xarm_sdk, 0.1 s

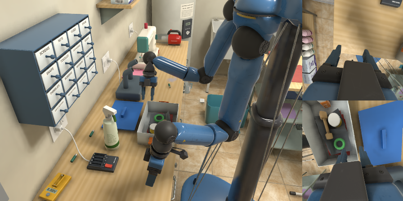R 485 -111 142, 0 31 -95, 100 0 0, 40. L 365 423 152, 21 -1 -98, -1 -100 0, 70. Base. Camera 258 1009 884, 15 -82 -55, -98 -18 0
right.set_servo_cartesian([485.1, -110.9, 141.9, -179.7, -18.2, 89.6])
right.set_gripper_position(361)
left.set_servo_cartesian([365.2, 422.6, 151.9, 179.9, -12.0, -0.7])
left.set_gripper_position(631)
base.move(0.0, 0.0, 0.0)

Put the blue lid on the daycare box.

right.set_servo_cartesian([535.8, -118.8, 132.6, -179.7, -17.7, 89.2])
left.set_servo_cartesian([366.1, 422.6, 151.6, 179.9, -11.9, -0.7])
base.move(0.1, -0.1, 0.0)
